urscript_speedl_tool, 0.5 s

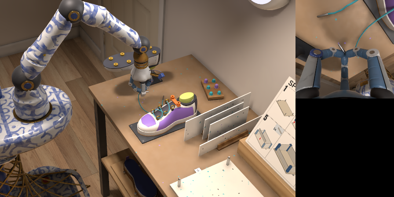R -6 1260 1531, 1 100 0, -76 1 -65, 2, tips 0 -11 132, 10 5 132, -4 2 132. Base. Camera 1313, 1 65 76, 100 -2 0

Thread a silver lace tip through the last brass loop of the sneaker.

speedl(in_tool([0.000, 0.000, -0.003, 0.00, 0.00, 0.00]), a=5)
rq_move(255)
set_thumb([0.000, 0.006, -0.002])
set_index([-0.004, -0.002, -0.003])
set_middle([0.005, -0.002, -0.004])
set_base([0.000, 0.000, 0.000])
